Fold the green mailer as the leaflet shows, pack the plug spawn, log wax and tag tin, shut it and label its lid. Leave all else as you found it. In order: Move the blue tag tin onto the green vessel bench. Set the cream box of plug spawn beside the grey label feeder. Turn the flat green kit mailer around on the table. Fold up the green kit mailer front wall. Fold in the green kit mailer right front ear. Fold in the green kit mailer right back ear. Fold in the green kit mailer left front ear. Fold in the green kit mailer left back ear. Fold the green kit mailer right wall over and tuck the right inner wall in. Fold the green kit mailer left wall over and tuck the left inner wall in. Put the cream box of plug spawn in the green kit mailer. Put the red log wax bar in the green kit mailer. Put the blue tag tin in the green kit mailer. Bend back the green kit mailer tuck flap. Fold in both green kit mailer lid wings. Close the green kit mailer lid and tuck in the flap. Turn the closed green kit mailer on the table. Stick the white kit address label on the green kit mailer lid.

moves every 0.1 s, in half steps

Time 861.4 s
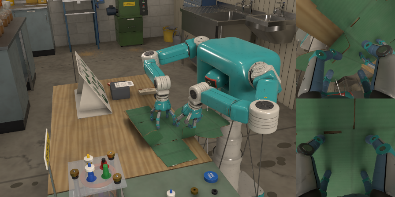C526 R513693583500600501590501457108t500440623i559500623m500561623r442500624e499632654 L541675547484590540407499464087t500550623i519500618m500450623r451500623e594625469

Ri491500502r497500500 Li531500506
Li535500505
Rr496500500 Li537500504
Ri492500502 Li537500502
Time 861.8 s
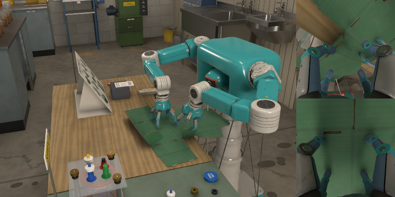C526 R513693583500600501590501457108t500440623i559500623m500561623r441500624e499632654 L542674546484591539407499464087t500550623i542500622m500450623r451500623e595624469

Rr496500499 Li527500499
Ri493500502r495500499 Li511500498
Li496500500
Ri493500502r494500499 Li486500502
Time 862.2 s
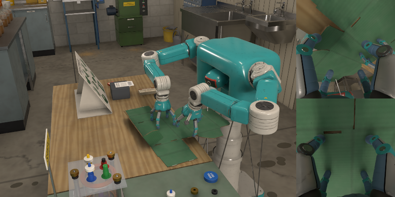C526 R513693583500600501591500458108t500440623i559500623m500561623r440500623e499632654 L541676547484590541407500464086t500550623i567500621m500450623r451500623e595626469

Ri494500502 L501498496496498499500i484500502
L507498485485496493500i485500501
Ri494500502 L513504476482496491500i487500501
Rt500499500 L514522466493498498500i494500500
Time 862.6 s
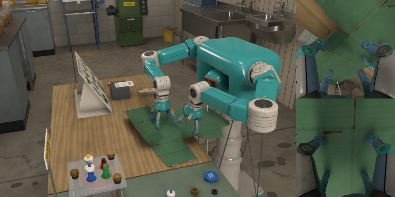C526 R513693583500600502591500458108t500440623i559500623m500561623r437500623e500632653 L543676544487594533408500462086t500550623i551500623m500450623r451500623e594624469

Ri495500502r498500500 L515540463508500504500i499500500
Rr499500500 L511552471512500504500e550516487
Rr500500501 L505550484510500505500
Ri496500502r501500501 L499532498
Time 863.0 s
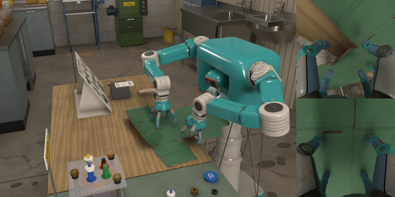C526 R513693583500600502591501458108t500439623i560500623m500561623r436500623e500632653 L545686538484591538408500462086t500550623i549500623m500450623r451500623e603627466

Rr502500501 L495512510
L489502523
Rr502500500 L489494525503500501500t500495500i495500500m500505500r505500500
Rr503500500 L492482520510500503500
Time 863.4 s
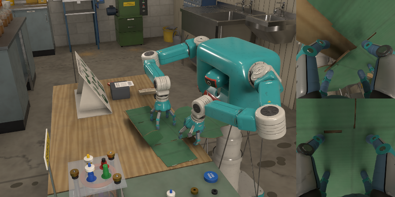C526 R513693583500600502591500458109t500439623i560500623m500561623r437500623e500632653 L544688542483590539408500462085t500550623i549500623m500451623r451500623e600630467

Rt500501499i496500501 L494468513515500506500i495500500r505500500
L497460510517500507500t500495500i495500500m500505500r505500500
Rt500501500r504500501 L496458514520500508500t500495500i495500500m500505500r505500500
L492460520520500508500t500495500i495500500m500505500r505500500
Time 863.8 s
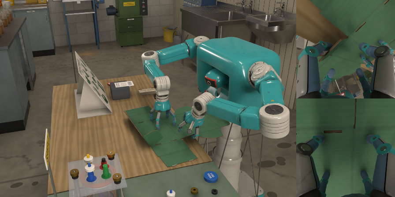C526 R513693583501600502591500458108t500439623i560500623m500561623r437500622e500632653 L543681544480585549408500461075t500544623i544500623m500456623r456500623e603628466

Ri496500502r505500501 L488468527517500507500t500495500i499500500m500505500r505500500
L485478535515500506500t500495500i501500500m500505500r505500500
Rr506500501 L484488539513500506500t500495500i501500500m500505500r505500500
Rm500501500 L482500540510500505500t500495500m500505500r505500500
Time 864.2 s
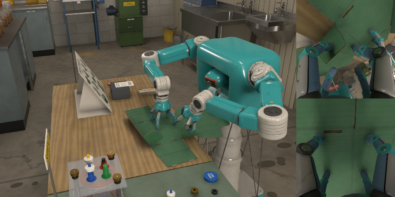C526 R513693583500600502591500458108t500439623i560500623m500561623r438500623e500632653 L539675552475576559408500461062t500537623i544500623m500462623r462500623e601630467

L484512539510500503500t500495500m500505500r505500500
Ri497500502r506500502 L483522537508500504500t500495500m500505500r505500500
L486530532506500504500t500494499i488500499m500510498r510500498e477530514
L488536525505500502500t500493498i486500498m500511497r511500497
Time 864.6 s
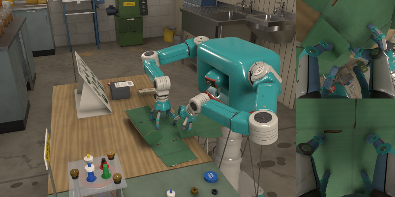C526 R513693583500600501591500458109t500439623i561500623m500561623r438500623e500632653 L536680560473572564408500462050t500531623i542500623m500468623r468500623e596637470

L491538518t500492498i484500498m500512497r512500497
Rr506500501 L494542513503500501500t500492498i487500498m500511497r511500497
L494528513495500498500t500495499m500507498r507500498
Ri496500502m500499500 L492490520480500490500t500502500i499500500m500499500r498500500
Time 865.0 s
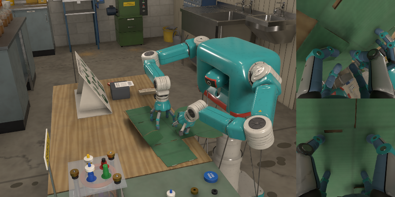C526 R513693582500600501591501458109t500439623i561500623m500561623r439500623e500632653 L535687563473572564408500462028t500522621i525500621m500481620r481500620e593643473

L491458522470498487500t500510502i508500502m500488503r488500503
L497446510473498490500t500512503i511500503m500484504r484500504
L507452489483500493500t500505502i506500503m500491503r491500503
Ri495500502 L515462469495500498500i502500501
